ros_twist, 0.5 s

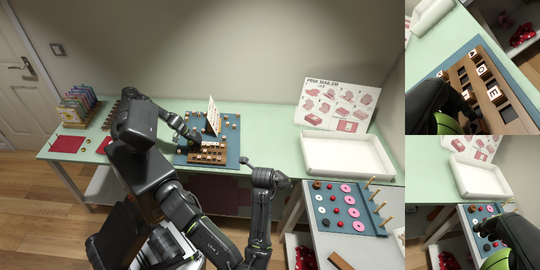R 360 -375 291, 0 0 -100, 100 0 0, 96, tips 15 -12 123, 21 106 124, 4 106 125, -13 107 122, -28 104 102. L 377 140 51, -1 1 -100, -72 69 1, 9, tips 15 -29 124, 15 -62 126, 7 -45 63, -10 -43 56, -22 -42 51. Base. Camera -138 -607 1107, 42 55 -72, 78 -62 -2

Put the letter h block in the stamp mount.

right_twist: {linear: {x: 0.000, y: 0.000, z: 0.000}, angular: {x: 0.00, y: 0.00, z: 0.00}}
right_gripper: {position: 0.096}
right_thumb: {thumb_x: 0.000, thumb_y: 0.000, thumb_z: 0.000}
right_index: {index_x: 0.000, index_y: 0.000, index_z: 0.000}
right_middle: {middle_x: 0.000, middle_y: 0.000, middle_z: 0.000}
right_ring: {ring_x: 0.000, ring_y: 0.000, ring_z: 0.000}
right_little: {little_x: 0.000, little_y: 0.000, little_z: 0.000}
left_twist: {linear: {x: 0.000, y: 0.001, z: 0.001}, angular: {x: 0.00, y: 0.00, z: 0.00}}
left_gripper: {position: 0.015}
left_thumb: {thumb_x: 0.000, thumb_y: 0.005, thumb_z: 0.000}
left_index: {index_x: 0.000, index_y: -0.009, index_z: 0.000}
left_middle: {middle_x: 0.000, middle_y: 0.003, middle_z: 0.013}
left_ring: {ring_x: 0.001, ring_y: 0.003, ring_z: 0.005}
left_little: {little_x: -0.001, little_y: 0.002, little_z: 0.006}
cmd_vel: {linear: {x: 0.000, y: 0.000}, angular: {z: 0.000}}
